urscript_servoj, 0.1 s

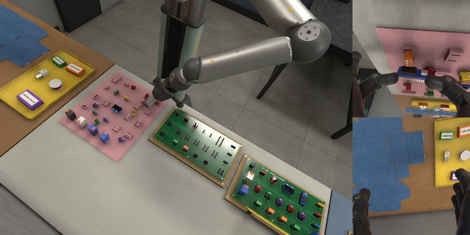R joints -33 137 23 90 -69 38 30, 536 -448 334, 0 0 -100, 0 100 0, 126, tips 0 -75 145, 23 74 147, 0 74 147, -23 74 147. L joints 81 64 -119 122 -37 -2 -41, 357 173 32, -3 -49 -87, 100 0 -4, 36, tips 0 28 129, 23 -81 144, 0 -26 130, -23 -78 145. Torso joints 778. Base. Camera 795 484 728, -51 -21 -84, -56 82 13
servoj([-0.5844, 2.3898, 0.3967, 1.5686, -1.1979, 0.6560, 0.5314]) # right
rq_move(0) # right
set_thumb([0.000, -0.075, 0.145]) # right
set_index([0.023, 0.074, 0.147]) # right
set_middle([0.000, 0.074, 0.147]) # right
set_ring([-0.023, 0.074, 0.147]) # right
servoj([1.4186, 1.1184, -2.0844, 2.1370, -0.6444, -0.0344, -0.7144]) # left
rq_move(181) # left
set_thumb([0.000, 0.028, 0.129]) # left
set_index([0.023, -0.081, 0.144]) # left
set_middle([0.000, -0.026, 0.130]) # left
set_ring([-0.023, -0.078, 0.145]) # left
set_torso([0.778])
set_base([0.000, 0.000, 0.0000])

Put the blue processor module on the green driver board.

servoj([1.4228, 1.1193, -2.0815, 2.1380, -0.6503, -0.0300, -0.7113]) # left
rq_move(211) # left
set_thumb([0.000, 0.025, 0.128]) # left
set_index([0.023, -0.080, 0.144]) # left
set_middle([0.000, -0.021, 0.128]) # left
set_ring([-0.023, -0.079, 0.145]) # left
set_base([0.000, 0.000, -0.0004])
